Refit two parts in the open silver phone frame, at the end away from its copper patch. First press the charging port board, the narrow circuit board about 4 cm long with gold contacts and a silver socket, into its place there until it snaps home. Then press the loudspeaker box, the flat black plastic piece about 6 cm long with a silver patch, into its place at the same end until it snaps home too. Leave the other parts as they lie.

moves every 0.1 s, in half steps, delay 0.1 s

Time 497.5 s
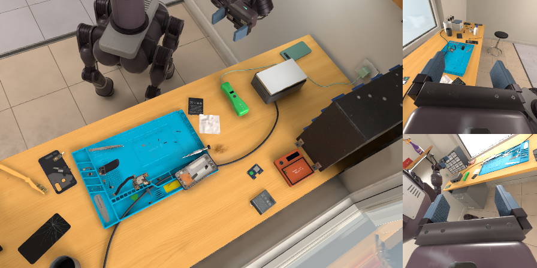C563 R370694477584507447449542425094e311719581 L541692441425507434435511575094e553739538

hold
R500506500 L500506498e509494509
R500522498502500500500e500516500 L498522498502500500500e522488526
R499542496504500499500e500530500 L498540498504500499500e528490537
R499558496e504542503 L499556496e524496538
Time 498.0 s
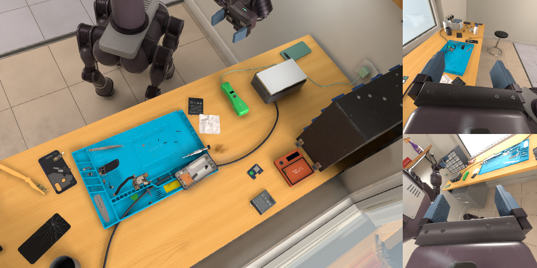C563 R370698476584508447449543425094e311722581 L541697441425509434435510575094e556738542

R498580489509500497500e508548503 L499562496e515502533
R498592488513500496500e506546499 L498558500500502500500e506506527
R496592487517500495500e501538496 L498548500e501510518
R496588487517500495500e496534497 L498542500e500510514
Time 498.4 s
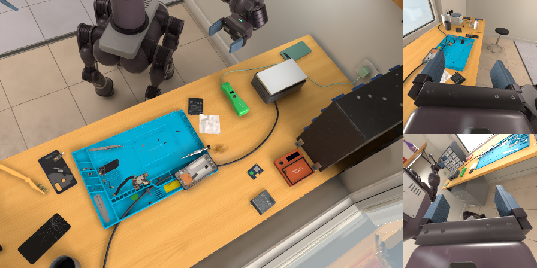C563 R369713474584509447450549428094e312729581 L541707440425509435435509576094e558738547

R498590489519500497500e497534495 L500542502e495510515
R499592492519500497500e499534496 L502542502e493510515
R499584494517500497500e498532498 L500536502498500502500e494510513
R499560496513500496500e494526497 L500524502496500501500e494506511
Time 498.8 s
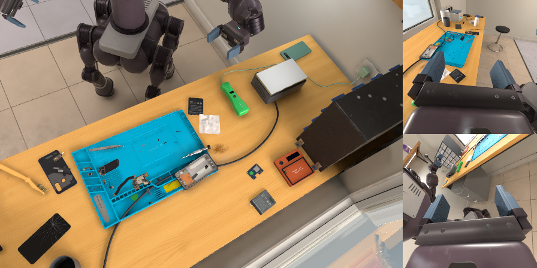C563 R369733472585514449452560436094e312737580 L541716441425509434435509575094e558740551

R498528498e494514497 L499506504494500501500e498498510
Re498504500
hold
R502504502
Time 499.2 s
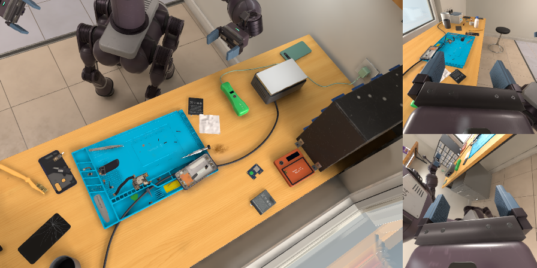C563 R369736472585515449452562438094e311739580 L541716441425507434435512575094e557740552

hold
hold
L498498489497502493500
L492498472492502485497
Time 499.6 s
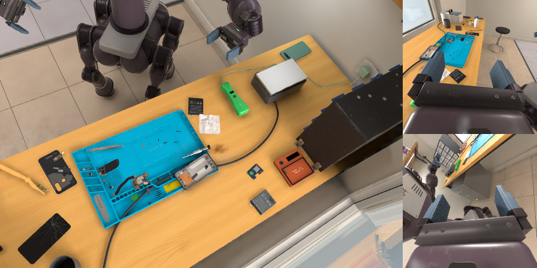C563 R369737472585515449452562438094e311739580 L541717441425507434435512575094e558740551

L483496453486502473500
L477492440479502466494
L472488424474504457500
L468490412470504450497
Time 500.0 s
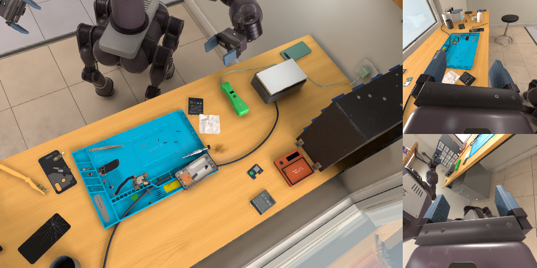C563 R369737472585515449452562438094e311739580 L536716429426516435443536574088e566739540

L465488405466504446500
L461486404465504444496
L457484406463502441500
L454486409463502441497
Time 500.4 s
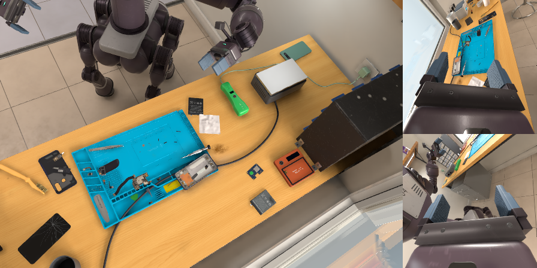C563 R369737472585515449452562438094e311739580 L530714413431526433462566565081e574736525

L451486415461502443500
L450486419460502445497
L448486423458502447500
L447486429456504446497
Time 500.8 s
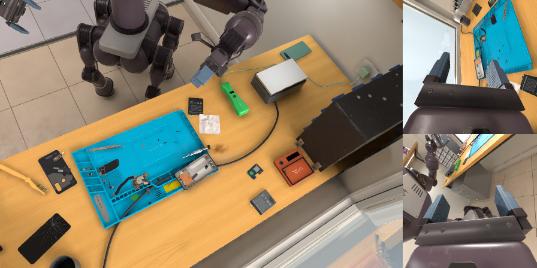C563 R369737472585515449452562438094e311739580 L519711394442532425499592540075e582724501

L444488434454506448500
L443488438453506450496
L442490444451510454500
L442492448450514456497
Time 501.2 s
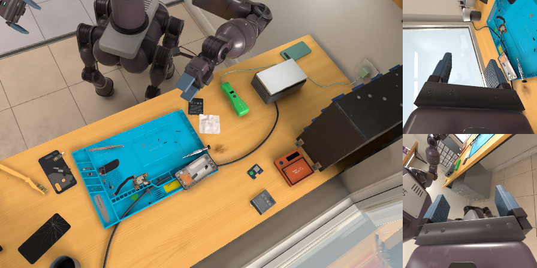C563 R369737472585515449452562438094e311739580 L509709383448528419530594513068e583720488

L440496456448518457500
L440498460448520459497
L441500466448522461500
L440502468447524463497
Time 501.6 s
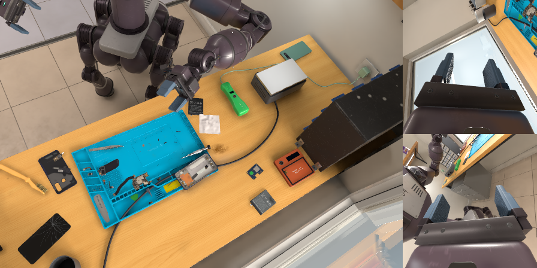C563 R369737472585515449452562438094e311739580 L497708374443515419555580475062e580719475

L440504472447526465500
L439506476449528465497
L440508480449530465500
L442508484449530465496
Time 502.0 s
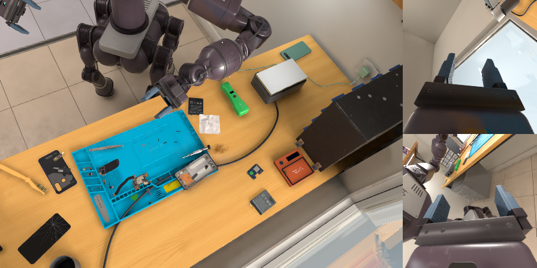C563 R369737472585515449452562438094e311739580 L485709369430502428563549440056e578715464

L441512486449530465500
L443514489449530465497
L443514489449530463500
L445516491449530463497
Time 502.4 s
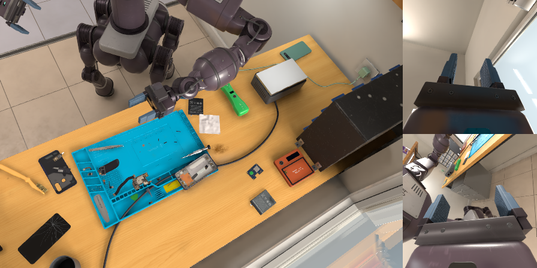C563 R369737472585515449452562438094e311739580 L474711366417497445555509417049e574707453

L444516493449530463500
L446520493451530466497
L446520493451532466500
L446524493451532464496
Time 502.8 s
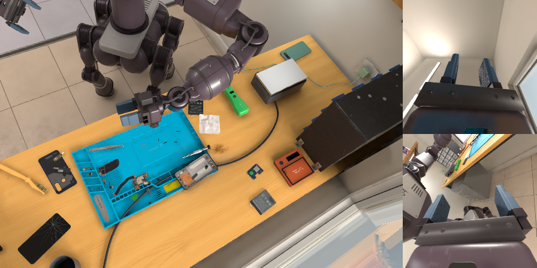C563 R369737472585515449452562438094e311739580 L462716364406504467529463412043e566700439

L448524496451530464500
L448524496451530464500
L448526496451530464500
L448528494451530462500
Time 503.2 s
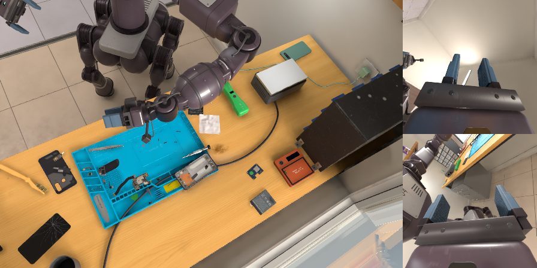C563 R369737472585515449452562438094e311739580 L451721363403520485497431427039e558697429

L448532494451530462500e452494456
L450532494451530462500
L448536494451530464500
L451534492451530464500
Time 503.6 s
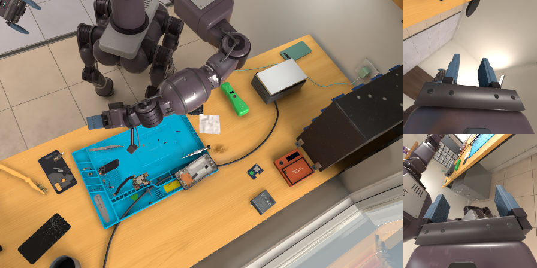C563 R369737472585515449452562438094e311739580 L442727362409541496464417458039e548696420

L451536492451532462500
L451538492451530462500
L451540492451530462500
L451540492451530462500
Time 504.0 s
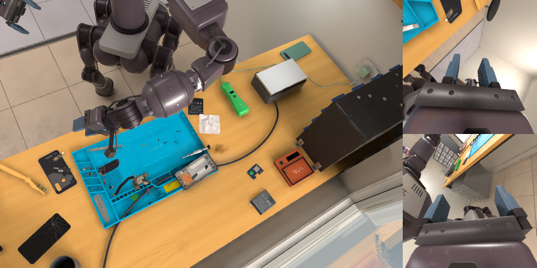C563 R369737472585515449452562438094e311739580 L432735360422562498438422497039e536693413

L451542490451530462500
L449546490451530464500
L450550486451530464500
L448550485451530464500
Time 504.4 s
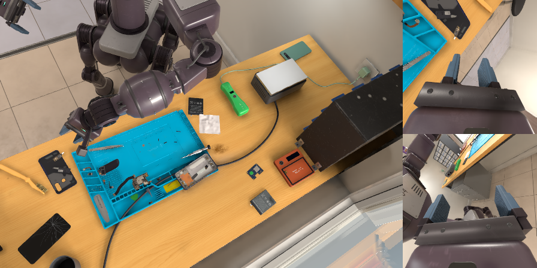C563 R369737472585515449452562438094e311739580 L422744358439578490424445535039e523691407

L446550485453530464500
L448550485457528467500
L454548484462524470500
L458544485468520474500
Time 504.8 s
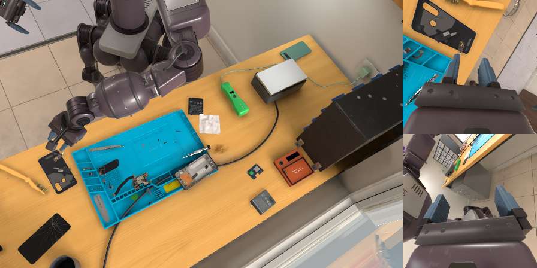C563 R369737472585515449452562438094e311739580 L414753355453585478425474561039e512691403

L463538488473516479500e443502491
L469536489478512484500e452504494
L477528492484510489500
L485524493489506492500
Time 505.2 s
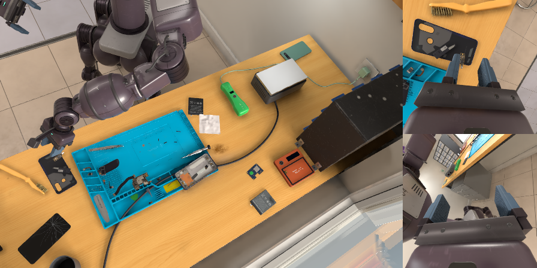C563 R369737472585515449452562438094e311739580 L406761352462587467431497572039e498692401

L490514496
L494510497
hold
hold
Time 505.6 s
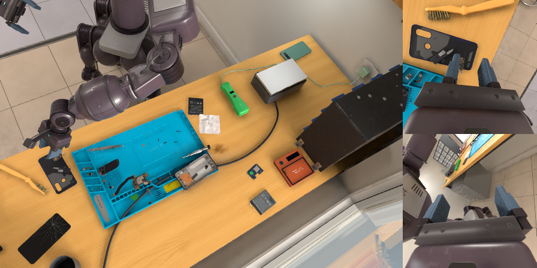C563 R369737472585515449452562438094e311739580 L405764352463586466432500573039e496693401

hold
L502502500500500500483
L504504499
L505508497
L505510495
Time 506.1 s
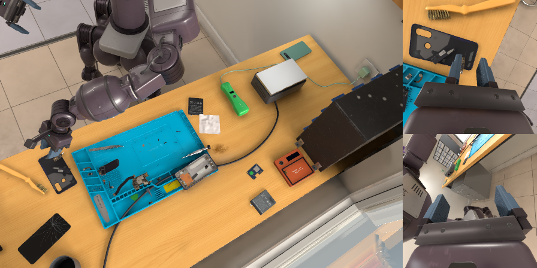C563 R369737472585515449452562438094e311739580 L406764352463586466432500573025e496693401

L505510495
L505510493
L505508493500498500500
L505510495
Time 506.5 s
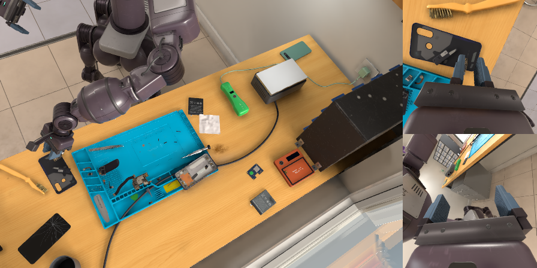C563 R369737472585515449452562438094e311739580 L407766350463586466432500573022e496695401

L505510497
L504512499
L503510496
L503510496
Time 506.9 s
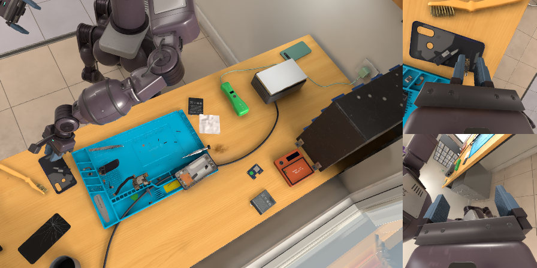C563 R369737472585515449452562438094e311739580 L408768350463586466431500573022e497696401

L503510496
L502512498
L502512498
L500510500
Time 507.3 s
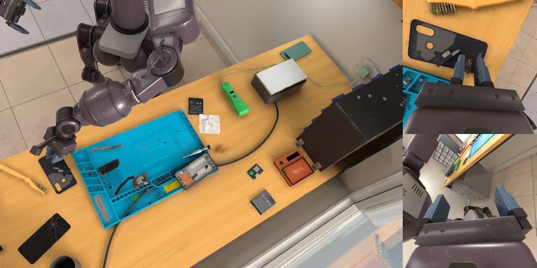C563 R369737472585515449452562438094e311739580 L408770349463587466431500572022e496697401

L500508500
L500508500
hold
L500506500
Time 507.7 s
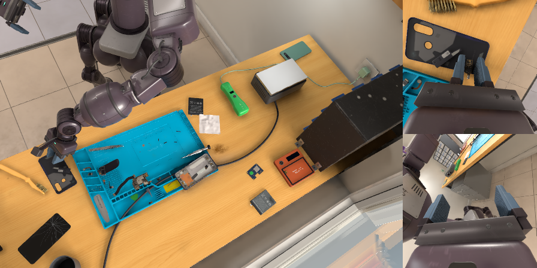C563 R369737472585515449452562438094e311739580 L408772349463586466431500573022e496698401

L500500500
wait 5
L500500500500500500489
hold
hold
hold
hold
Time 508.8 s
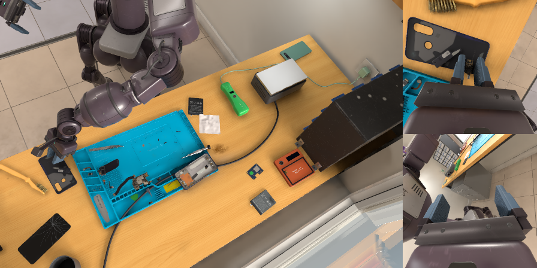C563 R369737472585515449452562438094e311739580 L408772349464586466431500573015e496698401

hold
hold
L500500500500500500497
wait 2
L504480501500502500500
L510458502500504500500
L522438500500510500500
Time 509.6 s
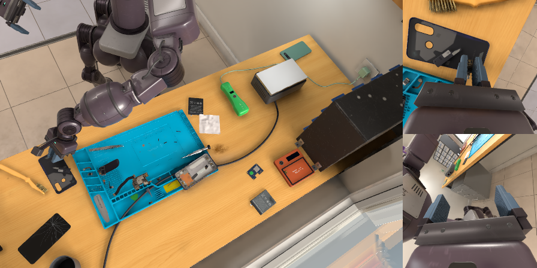C563 R369737472585515449452562438094e311739580 L409770349463587466432500573013e497698401

L540440502502518500500
L563456500502526500500
L583474501502530500500
L597490502502534498500
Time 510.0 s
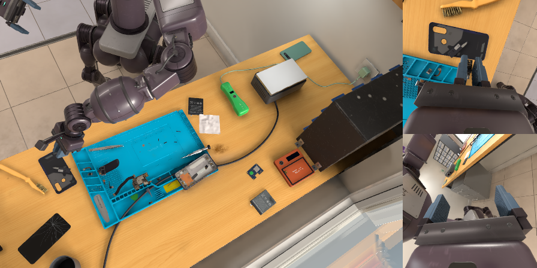C563 R369737472585515449452562438094e311739580 L420759350458587474444498583013e511691403

L605498503502538498500
L607500501502538498500
L609502501502538498500
L607502501502538498500
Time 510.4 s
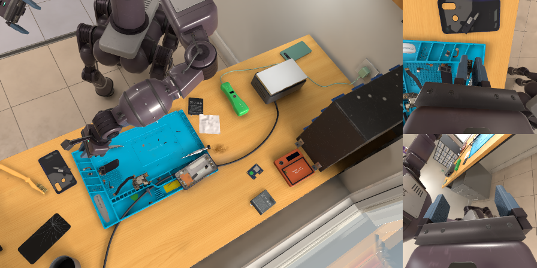C563 R369737472585515449452562438094e311739580 L438758350453587486464496593013e523692407

L609504503502540498500e560502528
L609502503502540498500
L609502503502540498500
L609502503503538496500
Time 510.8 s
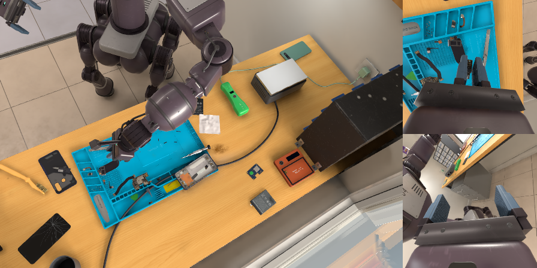C563 R369737472585515449452562438094e311739580 L462758352451587503494494600013e538693414

L609504503503538496500
L609504503503538496500
L611504504503540496500
L611504504503540494500
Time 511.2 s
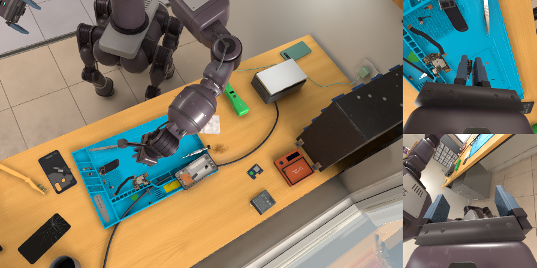C563 R369737472585515449452562438094e311739580 L481759353454588515517492598013e543694417

L611504504503538494500
L611502504503538494500e509494506
L611502502501538496500e506494503
L611502502501540494500
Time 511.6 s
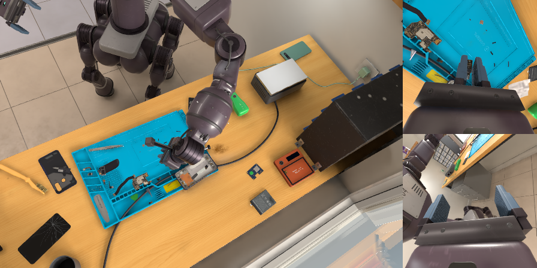C563 R369737472585515449452562438094e311739580 L506758354463588530545489589013e547693419

L611504502501540494500
L611504504503540494500
L609508503503538494500
L601514502503536494500
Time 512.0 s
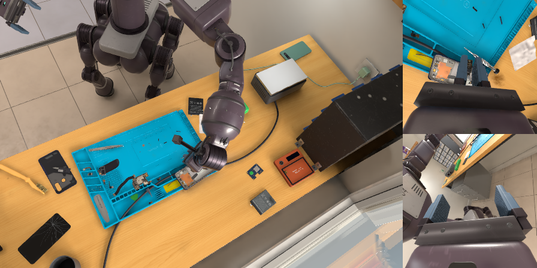C563 R369737472585515449452562438094e311739580 L528758354474588540567487573013e546694419

L587524502503534494500
L561530500501526496500
L538530500501518496500
L518520501500510498500
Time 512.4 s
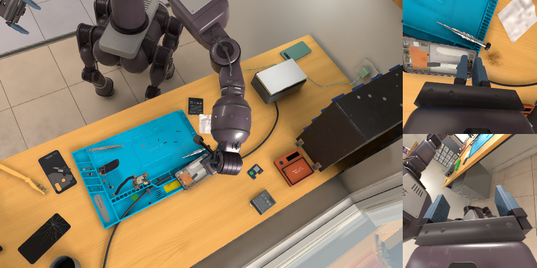C563 R369737472585515449452562438094e311739580 L541762355482588544578486561013e543697417

hold
hold
L500500498498500498500
hold
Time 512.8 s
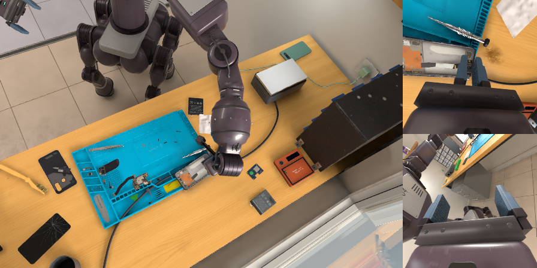C563 R369737472585515449452562438094e311739580 L543764355484588545580485558013e542699417

L500500500
hold
hold
L495502505504500501500
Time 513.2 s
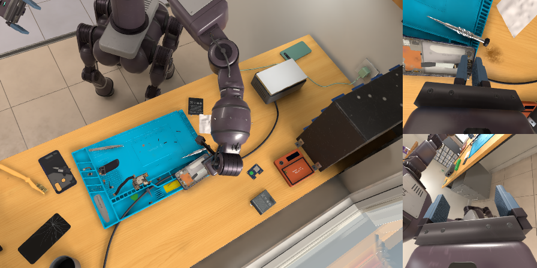C563 R369737472585515449452562438094e311739580 L543764355484588545580485558013e542699417

L492506511508498501500
L492508511508498501500
L495508507506498501500
L495506505
